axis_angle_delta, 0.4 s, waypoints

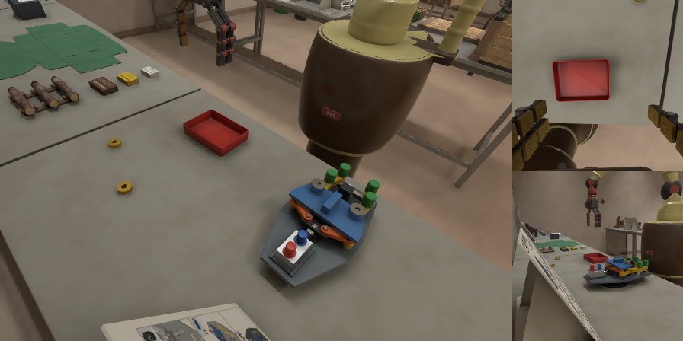R 454 -281 228, 0 0 -100, -2 -100 0, 132. Base. Camera 927 225 504, -60 -39 -70, -61 79 8

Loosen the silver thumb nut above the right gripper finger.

position: 1.3 5.8 0.3; rotation: 0.02 -0.02 -1.00 13.6; gripper: 8.5
